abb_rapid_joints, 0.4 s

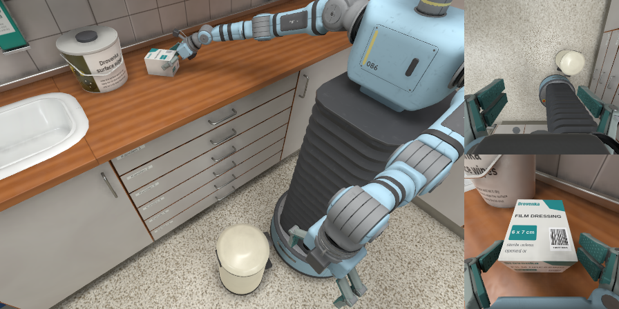R joints 14 65 36 -117 24 -1, 361 -806 956, 55 -61 -57, -74 -68 1, 120. L joints 68 0 46 0 -115 0, 552 212 1025, 0 0 -100, 0 -100 0, 120. Torso joints 395. Camera 791 247 1579, -39 -52 -76, -80 60 0
T_ROB_R: MoveAbsJ [13.9,64.6,36.2,-116.8,23.9,-0.7], vmax, fine, tool0;
T_ROB_R: g_MoveTo 120.0;
T_ROB_L: MoveAbsJ [68.5,0.0,46.1,0.0,-114.5,0.1], vmax, fine, tool0;
T_ROB_L: g_MoveTo 120.0;
Set_torso [395.1];

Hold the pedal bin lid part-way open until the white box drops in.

T_ROB_R: MoveAbsJ [17.6,63.5,33.4,-117.0,24.1,-4.2], vmax, fine, tool0;
T_ROB_L: MoveAbsJ [68.7,0.0,45.7,0.0,-114.4,0.0], vmax, fine, tool0;
